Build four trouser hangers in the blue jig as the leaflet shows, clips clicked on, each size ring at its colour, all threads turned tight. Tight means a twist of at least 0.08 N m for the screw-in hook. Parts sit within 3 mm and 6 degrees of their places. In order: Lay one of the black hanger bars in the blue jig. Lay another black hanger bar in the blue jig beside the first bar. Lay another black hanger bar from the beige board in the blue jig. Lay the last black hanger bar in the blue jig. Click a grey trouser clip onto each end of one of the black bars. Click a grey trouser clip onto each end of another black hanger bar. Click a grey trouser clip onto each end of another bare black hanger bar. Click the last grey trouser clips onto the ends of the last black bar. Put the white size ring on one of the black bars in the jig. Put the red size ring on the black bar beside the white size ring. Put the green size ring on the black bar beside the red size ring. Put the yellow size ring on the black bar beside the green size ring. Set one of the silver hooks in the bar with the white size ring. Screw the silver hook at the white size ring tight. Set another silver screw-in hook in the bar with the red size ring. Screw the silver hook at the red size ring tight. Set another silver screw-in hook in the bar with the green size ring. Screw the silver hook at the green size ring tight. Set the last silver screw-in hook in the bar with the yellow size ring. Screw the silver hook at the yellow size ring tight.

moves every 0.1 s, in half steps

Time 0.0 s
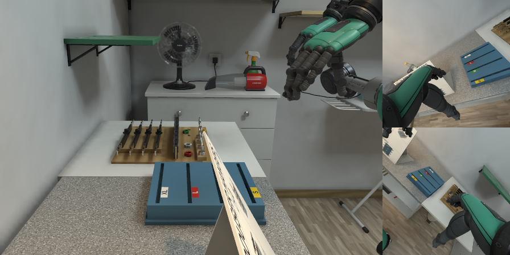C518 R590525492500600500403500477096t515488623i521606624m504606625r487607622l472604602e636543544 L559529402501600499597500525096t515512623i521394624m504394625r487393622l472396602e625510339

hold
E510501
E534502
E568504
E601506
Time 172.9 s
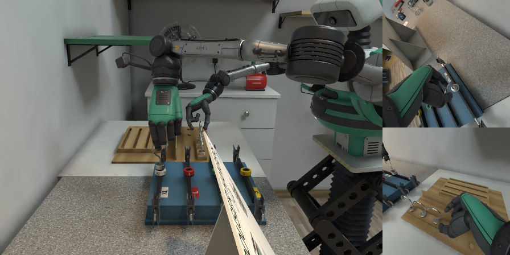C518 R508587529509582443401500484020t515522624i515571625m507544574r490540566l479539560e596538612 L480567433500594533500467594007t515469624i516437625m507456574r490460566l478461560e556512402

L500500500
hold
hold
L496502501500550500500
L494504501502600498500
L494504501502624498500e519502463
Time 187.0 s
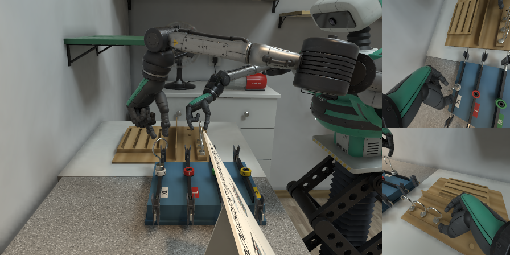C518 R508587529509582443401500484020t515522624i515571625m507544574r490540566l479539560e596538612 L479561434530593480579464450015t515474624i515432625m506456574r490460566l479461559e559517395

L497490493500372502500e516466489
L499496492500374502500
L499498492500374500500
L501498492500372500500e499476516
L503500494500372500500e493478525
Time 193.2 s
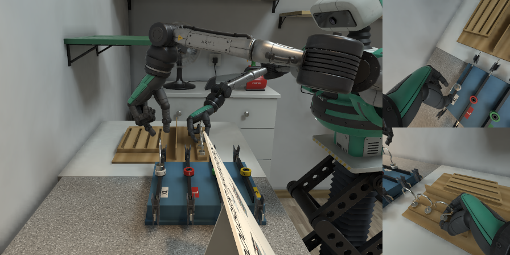C518 R509597522509582443401500484007t515531624i515561625m507544571r490540563l479539556e591542610 L480559434532594487587465466012t515473624i515434625m507456574r490459566l478461559e560515394

Rm500500497r500500497l500500498 L502500500498500500500
Rm500500497r500500497l500500498
hold
R502496500m500500497r500501497l500501498 Lt500499500
R500484500 Lt501494499i501505499l500500499
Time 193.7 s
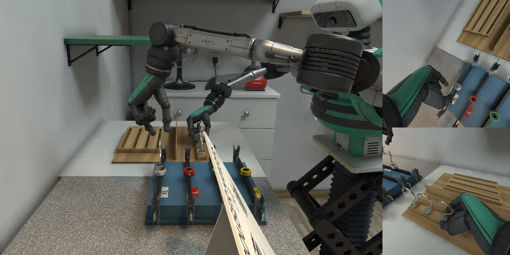C518 R509597522509582443401500484007t515531624i515562625m507544566r490540559l479540553e592542610 L480559434533593486587464466012t515473624i515434625m507456574r490459566l478461559e560515394

R500472500m500500497l500501498 L500498500t500499500i501500500l501500500
R500462500 Lt501495499i501505499
R502452500m500501498r499501499l500501499 Lt500502500i500498500l500500501
R500434500500498500500 Lt500496499i500503499l500500499
R498414498 L500498500502498500500t501492498i501508498m500500497r500500497l500500497
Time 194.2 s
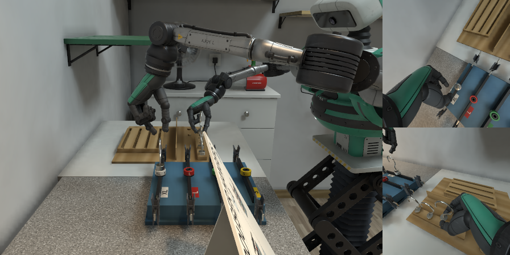C518 R509586522509582443401500484008t515531624i515562625m507545563r490541556l478541551e593539611 L480559434533593486587464466007t515469624i516437624m507456574r490459566l479461559e560515394

R499398494r500502499l500501500 L503492496502496498500t501488497i501512497
R501392486500498500500 L510488490505490497500t501490497m500500497r500500497l501500497
R496396467 L525484476509482496500t499508502i499492502m499500502r500500502l500500502
R494412446e447486478 L542486461513476494500i498489503l500500502e536494448
R491436425500498498500e434488472 L555490447516470493500t499510503e551498432
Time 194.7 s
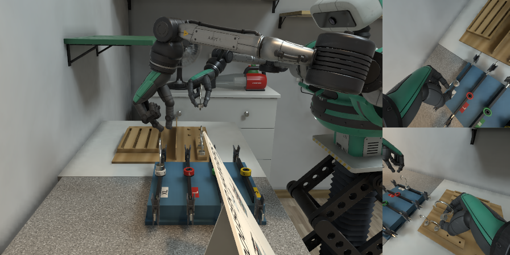C518 R508561516510582444401500483008t515531624i515562625m507545563r490543556l478542551e587535609 L484557431536593496590464474003t515466623i516440624m506456573r491459564l479461558e564514388

R490460413 L562494442516468491500m500500502r500500502l500500502e559504432
R489484406500498500500 L561498444516468489500
R489496406 L559496446516470491500
R490504409 L561498444516470491500
R490506409 L568498439516468489500
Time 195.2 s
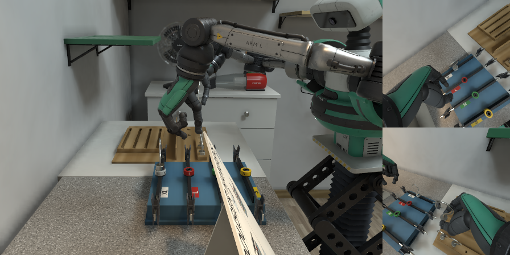C518 R506556493511582444402500481008t515531624i515562625m507545563r490543556l478542551e569535597 L500556417541589520591460494009t515471625i515436625m506456575r491459566l479461560e580517372

R490512411500498500500e442500442 L571496436518466489500
R490518411 L571494436518466489500
R490522413 L571492438518466489500
R491526415 L572492438516468489500
R491532417 L571490438516468489500
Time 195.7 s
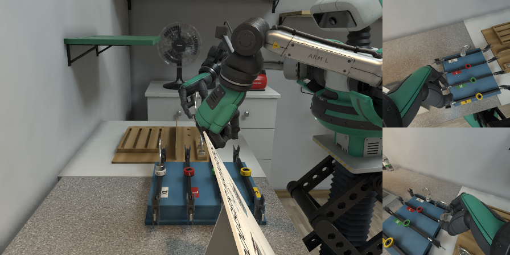C518 R504561470512582445402500480008t515531624i515562625m507545563r490543556l478542551e555536581 L518554402538580546586451514009t515471625i515436625m506456575r491459566l479461560e601525361

R489538415e462514430 L570490440516468489500
R489544406500498502500e465514424 L568490441516468489500
R490548402e469518417 L565490443516470491500
R490548402e474520412 L563488447516470491500
R490542413 L555490453514474492500
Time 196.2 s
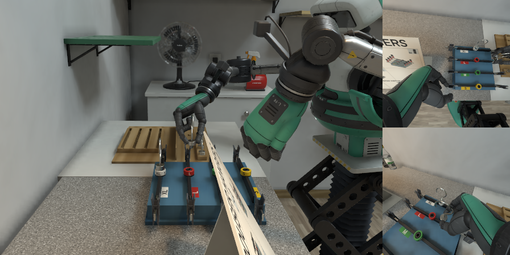C518 R501573446512583445402500479008t515531624i515562625m507545563r490543556l478542551e546541560 L535551388528569567575441529009t515471625i515436625m506456575r491459566l479461560e622532358

R493528442 L538494468509484494500
R495514473 L519496485505494497500
R497504493498500500500 L507498497500498498500
hold
L500498500
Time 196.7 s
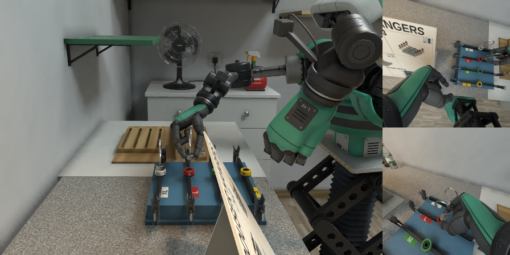C518 R500576438512582444402500479008t515531624i515562625m507545563r490543556l478542551e545543552 L540550384524565572571438532009t515471625i515436625m506456575r491459566l479461560e627535358

hold
hold
R500500500 L500500500
hold
hold
R498504487502500500500
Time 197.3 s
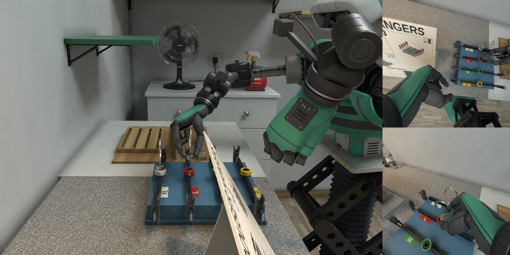C518 R500577438512582444402500479008t515531624i515562625m507545563r490543556l478542551e545543552 L540550384524565572571438532009t515471625i515436625m506456575r491459566l479461560e627535358

R497510475502502498500
R498514479
R499514492
R500512500
R500510502
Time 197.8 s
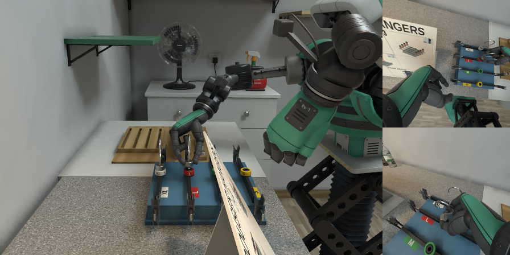C518 R500580434512583445402501480008t515531624i515562625m507545563r490543556l478542551e545544548 L540550384524565572571438532009t515471625i515436625m506456575r491459566l479461560e627535358

R502512500500500502500
R502512500
R502508500500500502500
R502504500500502502500
R504504501502516500500
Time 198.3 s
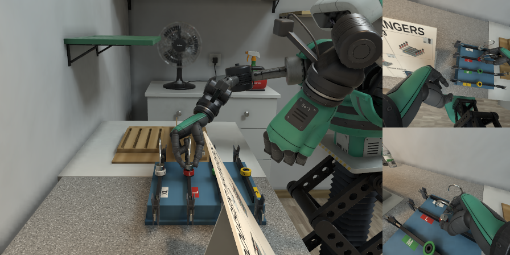C518 R500582434511582444402499480008t515531624i515562625m507545563r490543556l478542551e545546549 L540550384524565572571438532009t515471625i515436625m506456575r491459566l479461560e627535358

R504504501502532500500e498498487
R504502501500540500500
R504502501500542500500
R506504499500542500500
R506504499500542500500
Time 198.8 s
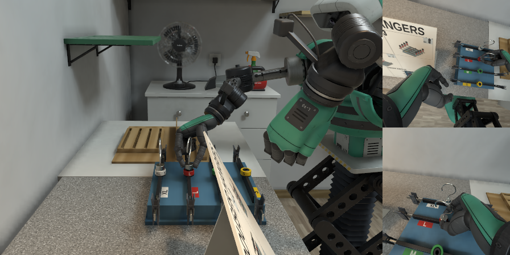C518 R500581435494582444400499508007t515531624i515562625m507545563r490543556l478542551e545546544 L540550384524565572571438532009t515471625i515436625m506456575r491459566l479461560e627535358

R506502499500544500500
R504502499500542500500e502498456
R502502498502526500500
R500502500502510500500
hold
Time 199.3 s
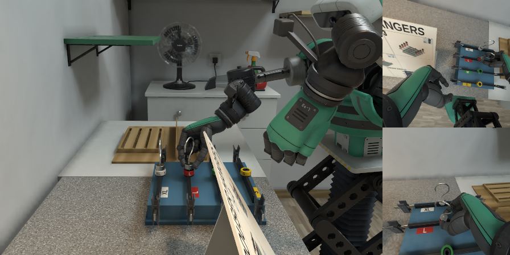C518 R500581434477582447407498537007t515531624i515562625m507545563r490543556l478542551e545546536 L540550384524565572571438532009t515471625i515436625m506456575r491459566l479461560e627534358

hold
R500500500t501507498i501494498
R500498500t499500500i500500501
Rt500499500i500501500
R500498500t500498500i500501500
Rt500498500i500501499
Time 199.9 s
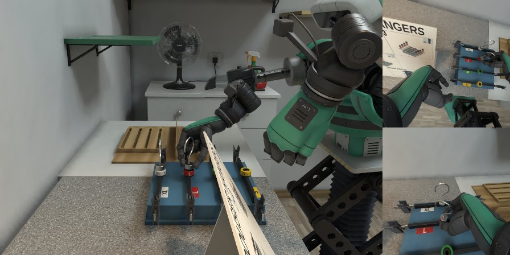C518 R500581435477582448407498537010t515529624i515564625m507545563r490543556l478542551e545546536 L540550384524565572571438532009t515471625i515436625m506456575r491459566l479461560e627534358

R502496502t500501500i500499500 Lt500503500i500497500
R504482509t500496500i500504500m500500501 Lt500504500i500495500
R509468520t500494500i500506500m500500502r500499502l500500503 Li500496500
R511456528i500506500m500499507r500498506l501498505
R514452535m499498508r500499504l501497506 L499500504500498500500
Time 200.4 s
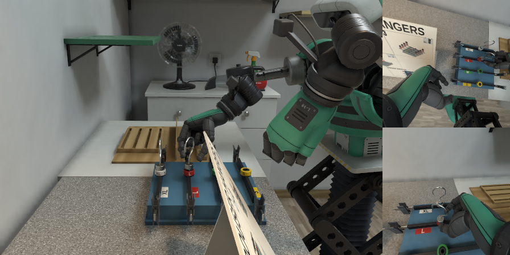C518 R502576438477582448407498538018t515524624i515569625m507545565r490542558l478541554e545545539 L540550384524565572571438532015t515474625i515432625m506456575r491459566l479461560e627534358

R511458551500496498500i500502500m499499508r500499506l500499503e498482553 L487502518497488495500
R508468567500492500500r500499505l500500502e502484576 L473504536491476492500
R505474580500488500500l500500502e508488591 L465504548488470490500
R506474587500486500500m500500502e515492594 L462504552486466489500
R506470587500486498500r500500501e523492596 L460504552486466489500
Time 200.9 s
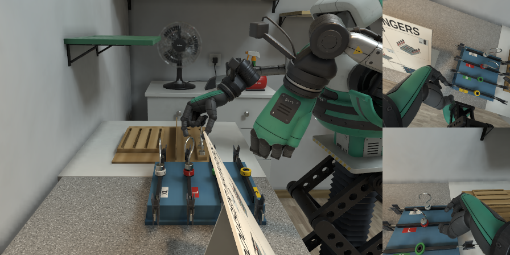C518 R504567455481582446405498531020t515523624i515572625m506543573r490540565l478540558e546541558 L533552393515569571559436550015t515474625i515432625m506456575r491459566l479461560e621532358

R507470585500488498500l501500501e530492593 L460504550486466489500
R507472585500488500500e536492590 L463506548486466489500
R507474583500486500500e541492587 L462506550486466489500
R507476574500488498500e541490577 L462504552488466490500
R504480568500490498500l500499500e539492564 L460504552488466490500
